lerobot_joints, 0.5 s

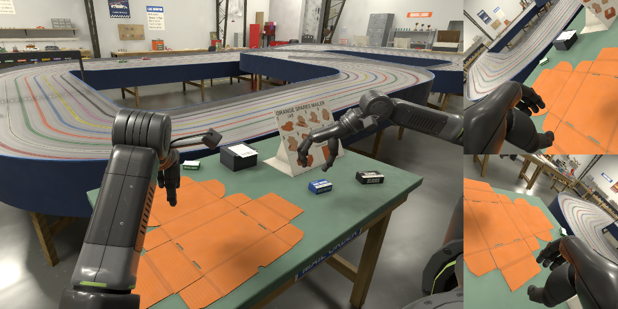R joints 47 72 -37 118 80 -60 7, 454 -276 176, 8 10 -99, 84 53 12, 41, tips 15 19 124, 21 75 126, 4 75 125, -12 75 122, -28 76 109. L joints 57 32 -31 106 55 -87 12, 535 137 212, 9 -10 -99, -84 53 -13, 42, tips 15 -18 124, 21 -75 126, 4 -75 125, -12 -75 122, -27 -76 109. Torso joints 277. Base. Camera 64 376 534, 69 -59 -42, -65 -76 1
{"right_j1.pos": 47.3, "right_j2.pos": 71.8, "right_j3.pos": -36.6, "right_j4.pos": 117.7, "right_j5.pos": 79.8, "right_j6.pos": -60.0, "right_j7.pos": 7.4, "right_grip.pos": 43, "right_thumb_x.pos": 15.1, "right_thumb_y.pos": 18.6, "right_thumb_z.pos": 124.4, "right_index_x.pos": 21.0, "right_index_y.pos": 74.7, "right_index_z.pos": 125.6, "right_middle_x.pos": 4.0, "right_middle_y.pos": 74.9, "right_middle_z.pos": 125.4, "right_ring_x.pos": -12.5, "right_ring_y.pos": 74.9, "right_ring_z.pos": 121.8, "right_little_x.pos": -27.5, "right_little_y.pos": 76.2, "right_little_z.pos": 108.9, "left_j1.pos": 56.7, "left_j2.pos": 31.8, "left_j3.pos": -30.5, "left_j4.pos": 105.5, "left_j5.pos": 54.8, "left_j6.pos": -86.8, "left_j7.pos": 12.4, "left_grip.pos": 43, "left_thumb_x.pos": 15.2, "left_thumb_y.pos": -18.1, "left_thumb_z.pos": 124.4, "left_index_x.pos": 21.0, "left_index_y.pos": -74.7, "left_index_z.pos": 125.6, "left_middle_x.pos": 4.1, "left_middle_y.pos": -74.8, "left_middle_z.pos": 125.4, "left_ring_x.pos": -12.5, "left_ring_y.pos": -74.8, "left_ring_z.pos": 121.7, "left_little_x.pos": -27.5, "left_little_y.pos": -76.2, "left_little_z.pos": 108.9, "t1.pos": 277.4, "forward.pos": 0.0, "left.pos": 0.0, "turn_left.pos": 0.0}

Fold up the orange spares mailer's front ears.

{"right_j1.pos": 43.1, "right_j2.pos": 66.8, "right_j3.pos": -37.0, "right_j4.pos": 113.2, "right_j5.pos": 93.0, "right_j6.pos": -55.2, "right_j7.pos": -20.5, "right_grip.pos": 21, "right_thumb_x.pos": 16.1, "right_thumb_y.pos": 36.1, "right_thumb_z.pos": 121.5, "right_index_x.pos": 21.0, "right_index_y.pos": 62.5, "right_index_z.pos": 123.6, "right_middle_x.pos": 4.1, "right_middle_y.pos": 66.8, "right_middle_z.pos": 124.4, "right_ring_x.pos": -12.5, "right_ring_y.pos": 69.9, "right_ring_z.pos": 121.8, "right_little_x.pos": -27.5, "right_little_y.pos": 72.2, "right_little_z.pos": 108.9, "left_j1.pos": 42.3, "left_j2.pos": 40.6, "left_j3.pos": -22.9, "left_j4.pos": 108.7, "left_j5.pos": 74.0, "left_j6.pos": -76.6, "left_j7.pos": -14.2, "left_grip.pos": 22, "left_thumb_x.pos": 16.2, "left_thumb_y.pos": -35.5, "left_thumb_z.pos": 121.5, "left_index_x.pos": 21.0, "left_index_y.pos": -62.5, "left_index_z.pos": 123.6, "left_middle_x.pos": 4.1, "left_middle_y.pos": -66.7, "left_middle_z.pos": 124.4, "left_ring_x.pos": -12.5, "left_ring_y.pos": -69.8, "left_ring_z.pos": 121.7, "left_little_x.pos": -27.5, "left_little_y.pos": -72.2, "left_little_z.pos": 108.9, "t1.pos": 277.4, "forward.pos": 0.0, "left.pos": 0.0, "turn_left.pos": 0.0}
